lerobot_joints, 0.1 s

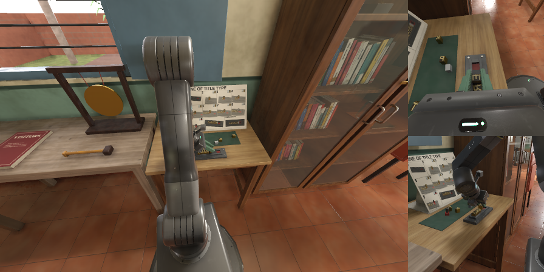R joints 10 33 102 122 -61 126, 411 -194 56, -11 -73 -67, -99 15 0, 20. Torso joints 310. Camera -88 -21 619, 72 -18 -67, -25 -97 0
{"j1.pos": 9.8, "j2.pos": 33.5, "j3.pos": 101.9, "j4.pos": 121.7, "j5.pos": -60.7, "j6.pos": 126.5, "grip.pos": 19, "t1.pos": 309.9}

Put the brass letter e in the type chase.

{"j1.pos": 9.8, "j2.pos": 33.6, "j3.pos": 102.2, "j4.pos": 121.7, "j5.pos": -59.8, "j6.pos": 126.4, "grip.pos": 13, "t1.pos": 309.9}
